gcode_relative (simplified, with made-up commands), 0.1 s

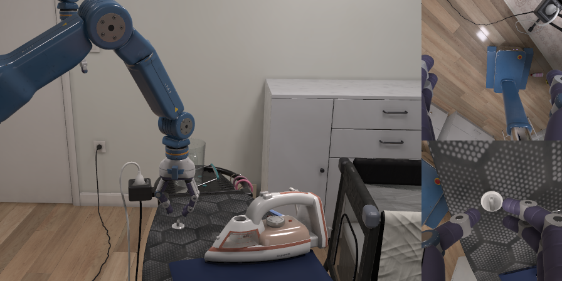R 539 -324 924, 0 0 -100, 68 -74 0, 25, tips 0 -22 145, 12 20 146, -12 20 146. L 547 225 1241, 0 0 -100, 0 -100 0, 126, tips 0 75 145, 12 -74 147, -12 -74 147. Camera -176 -1224 1472, 65 70 -30, 73 -68 1

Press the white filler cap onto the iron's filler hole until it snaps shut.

T1 G91 G1 X-0.2 Y-0.2 Z-0.6 A0.1 B0.0 C0.3 S24.9
T1 M100 (thumb) 0.0 2.2 0.2
T1 M100 (index) 0.0 -2.4 -0.1
T1 M100 (middle) 0.0 -2.8 0.2
